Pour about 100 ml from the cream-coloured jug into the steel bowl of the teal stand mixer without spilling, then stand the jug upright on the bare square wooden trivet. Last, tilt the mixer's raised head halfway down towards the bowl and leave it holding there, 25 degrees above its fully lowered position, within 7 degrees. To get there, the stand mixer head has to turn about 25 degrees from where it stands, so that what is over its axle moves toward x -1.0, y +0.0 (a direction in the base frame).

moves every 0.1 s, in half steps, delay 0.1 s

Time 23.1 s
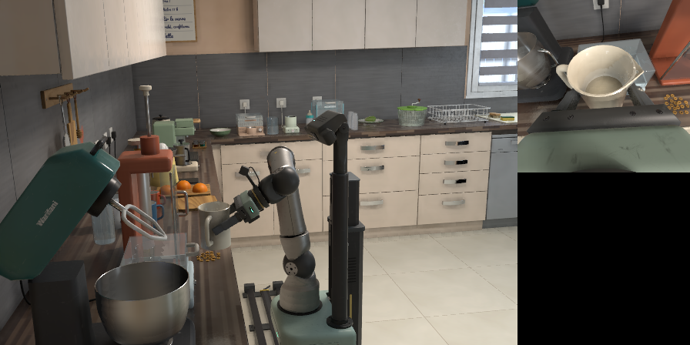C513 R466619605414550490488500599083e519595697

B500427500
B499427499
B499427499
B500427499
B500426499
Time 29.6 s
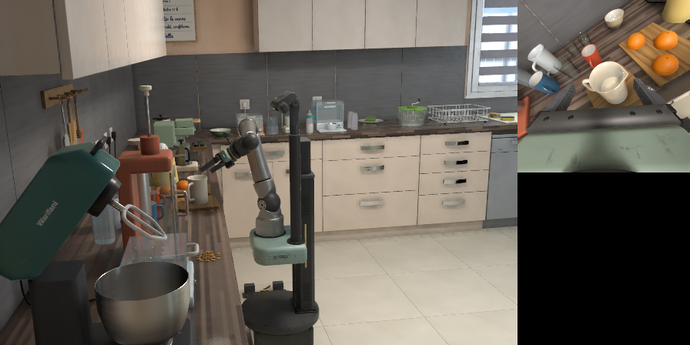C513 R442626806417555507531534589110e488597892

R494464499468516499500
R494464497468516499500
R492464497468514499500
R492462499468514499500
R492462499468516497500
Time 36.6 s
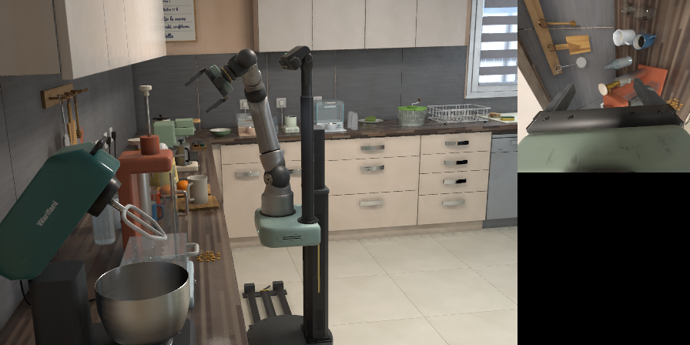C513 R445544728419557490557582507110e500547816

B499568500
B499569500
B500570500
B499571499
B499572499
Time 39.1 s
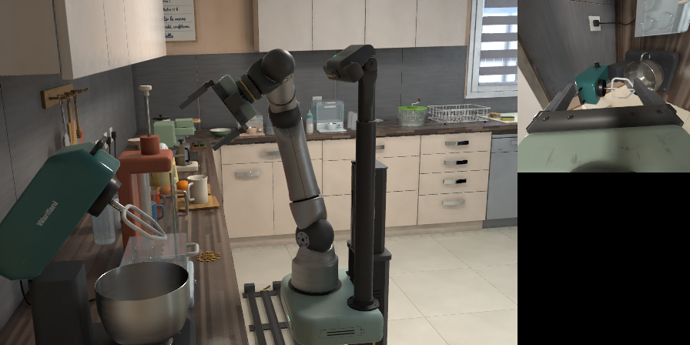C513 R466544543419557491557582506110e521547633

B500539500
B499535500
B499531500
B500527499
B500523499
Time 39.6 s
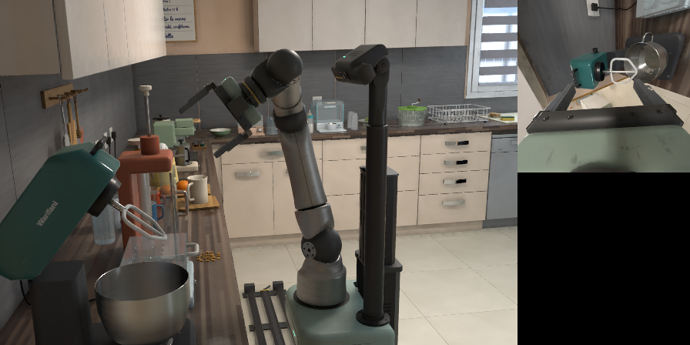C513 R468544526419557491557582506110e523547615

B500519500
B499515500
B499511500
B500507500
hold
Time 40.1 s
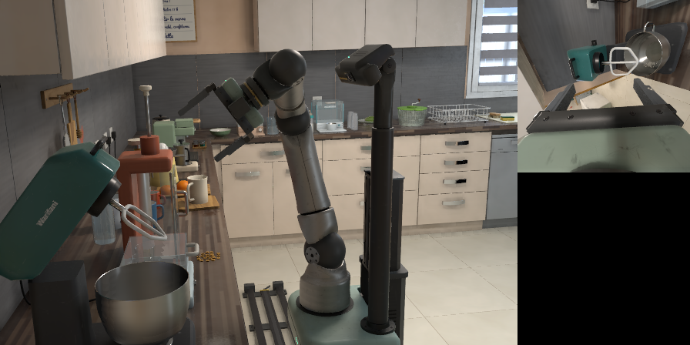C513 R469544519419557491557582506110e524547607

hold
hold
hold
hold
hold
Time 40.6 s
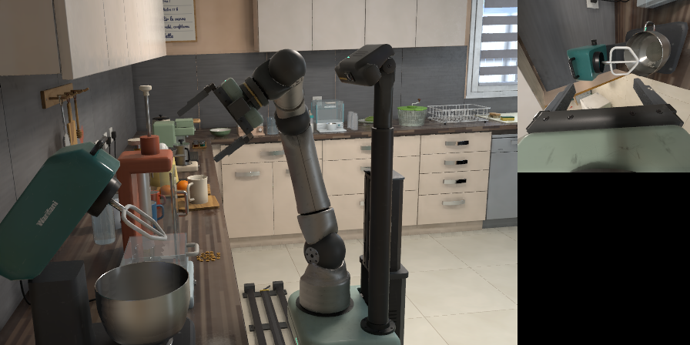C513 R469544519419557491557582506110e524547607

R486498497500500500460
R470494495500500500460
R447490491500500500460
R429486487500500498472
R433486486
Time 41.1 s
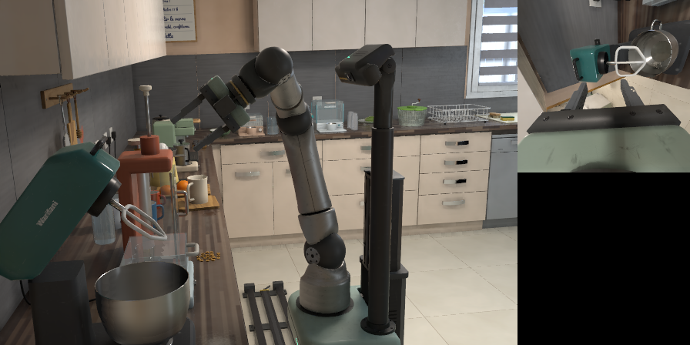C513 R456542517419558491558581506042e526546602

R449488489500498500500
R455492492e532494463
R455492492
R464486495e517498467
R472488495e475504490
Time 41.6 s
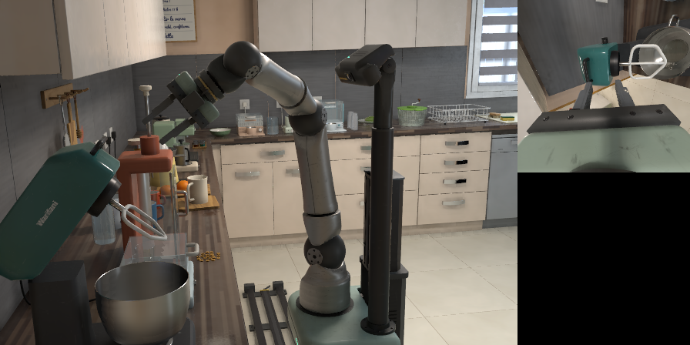C513 R446539515419558491558581507042e533545591

R472496495e454508500
R475498492e452510500
R474496496e454510498
R474496496e458510496
R476496494
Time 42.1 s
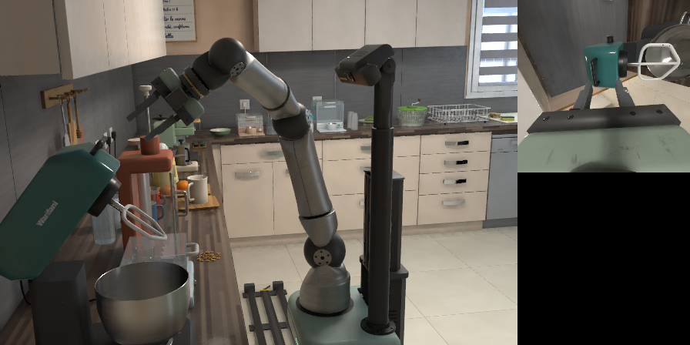C513 R438538514419558490558581507042e521547590

R465500493
R443508491
R435520490
R444528493500498500500
R460526494
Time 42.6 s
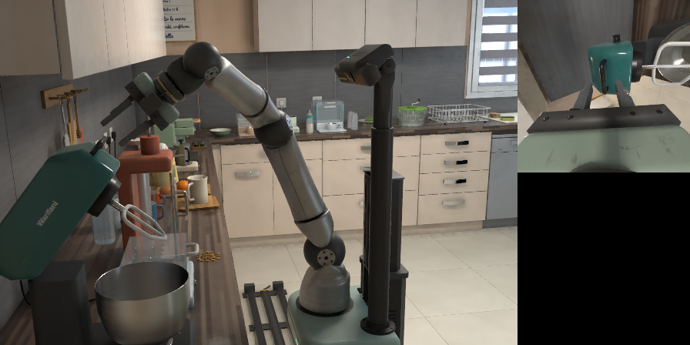C513 R425542511420559490558581507042e509551587

R472520497500500500500
R484512497
R494504499
hold
R500500500500500500460
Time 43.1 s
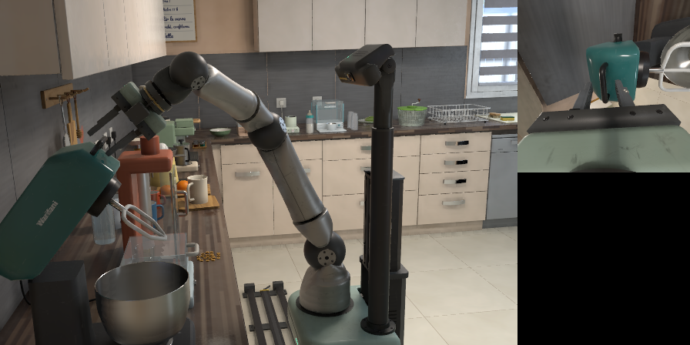C513 R420545511420559490558581507042e507553587

R502500500500500500460
R500500500500500500460
R500500500500500500488
hold
hold
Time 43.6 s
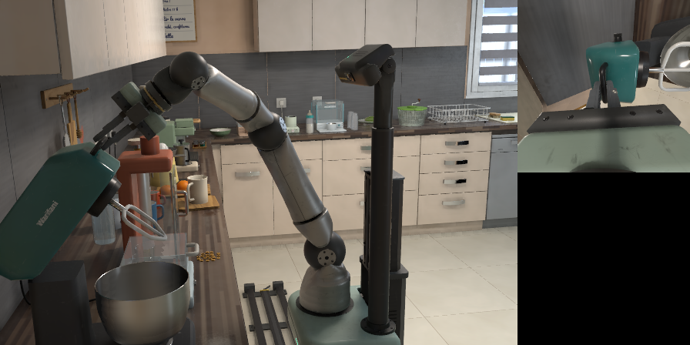C513 R421545511420559490558581507011e507552587

hold
hold
R510506501
R520512504500500504500
R534520505501500506500e539484530
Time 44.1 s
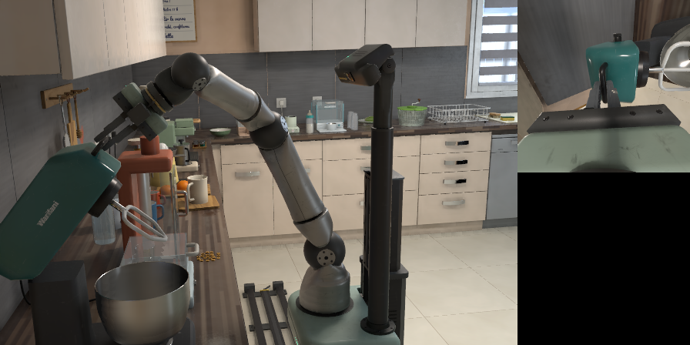C513 R422546511418557490557582506011e510551589

R542528506502500504500
R544530506502500504500
R541532508502500504500
R539534508501500506500e567484514
R538536505501500506500e542492520
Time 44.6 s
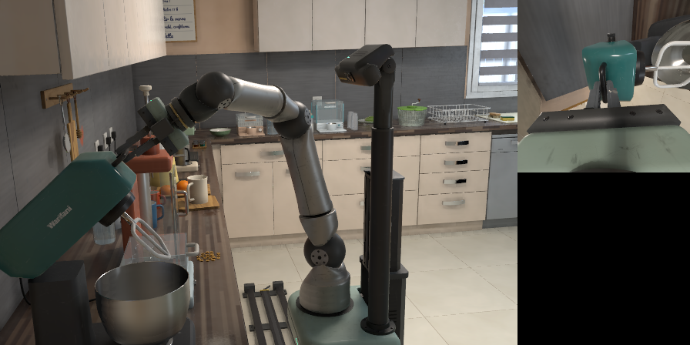C513 R434554512415551489550586506011e527546595

R536538505502500504500e515498530
R534540505502500504500
R532540505502500504500
R530540505502500504500
R524534504500500504500
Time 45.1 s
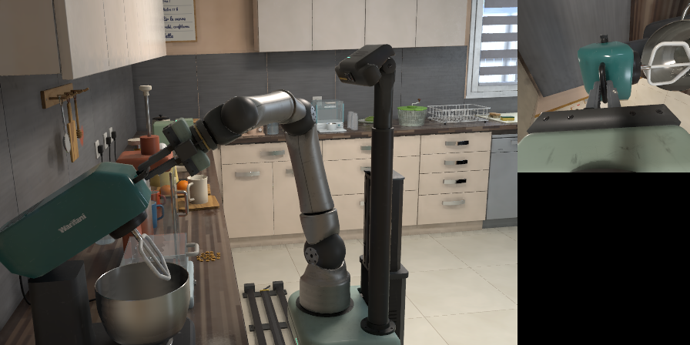C513 R442563513412546489546589505011e527546604

R518526504
R510514503
hold
R500502502
hold
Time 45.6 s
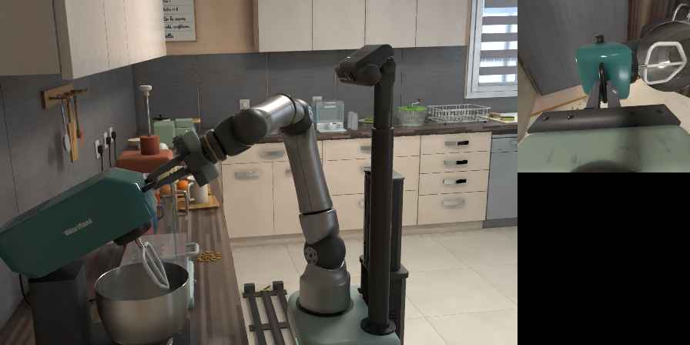C513 R445566514412545489545589505011e526547606

R500502502500500500534
hold
hold
hold
R502498500
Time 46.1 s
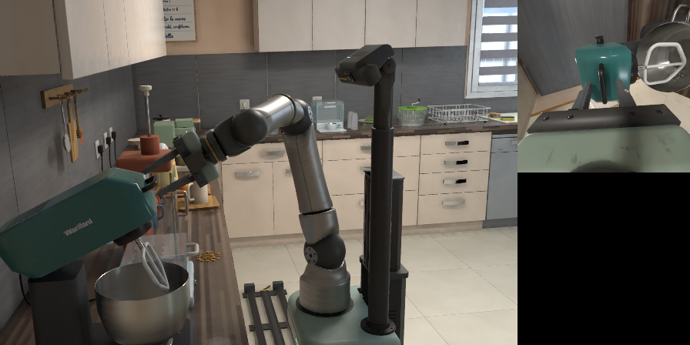C513 R445567514412545489545589505045e526547606

R510494501
R522488502500500500540
R542476506500500500540
R556462507500500500540
R554444507500500500529
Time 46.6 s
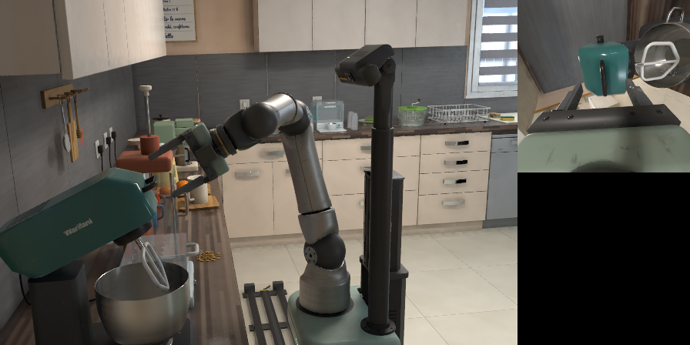C513 R453561515412545488545589505089e524548609

R546430504
R534426505
R526430504
R516448499
R510468499
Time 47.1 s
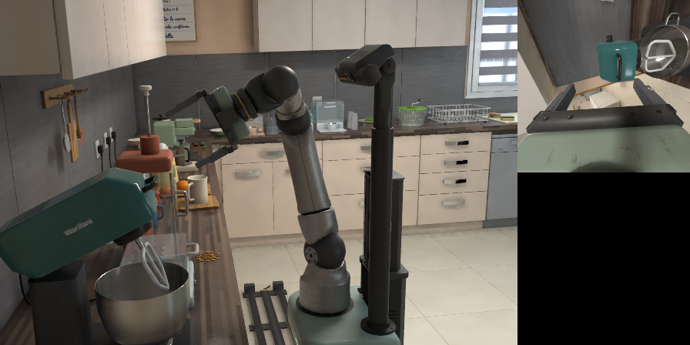C513 R462543516412546488545589506110e526547607

R504486500
R500496502
hold
hold
R500500500
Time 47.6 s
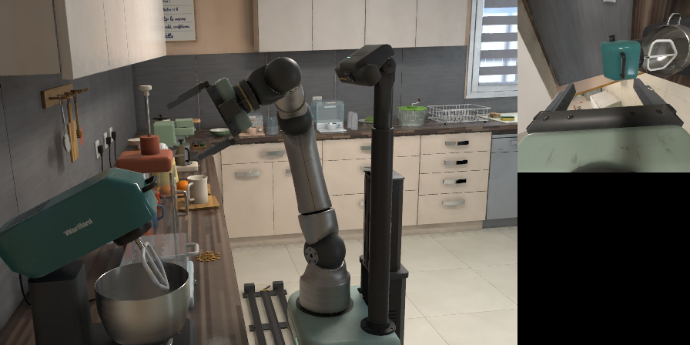C513 R463541516412545488545589505110e526547607

hold
hold
hold
hold
hold
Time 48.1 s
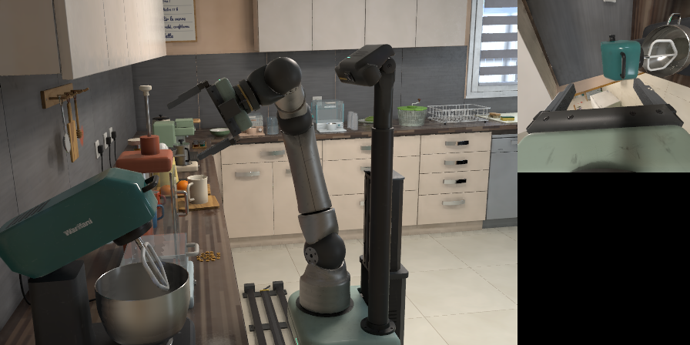C513 R463541516412545488545589505110e526547607

hold
hold
hold
hold
hold
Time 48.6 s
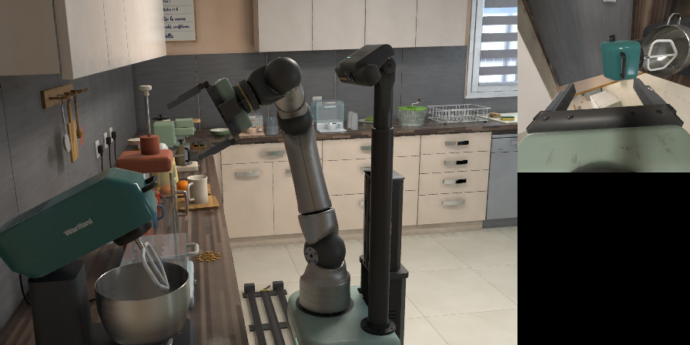C513 R463541516412545488545589505110e526547607

hold
hold
hold
hold
hold
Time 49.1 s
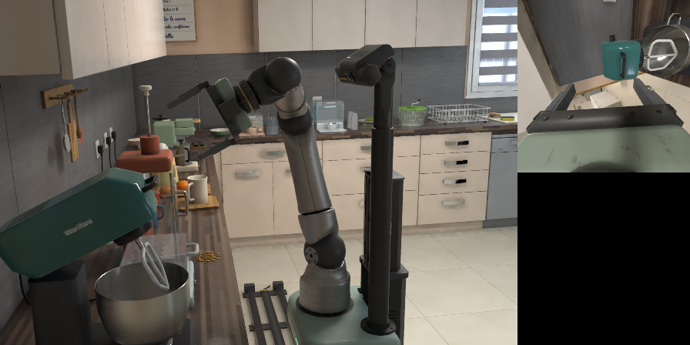C513 R463541516412545488545589505110e526547607

done
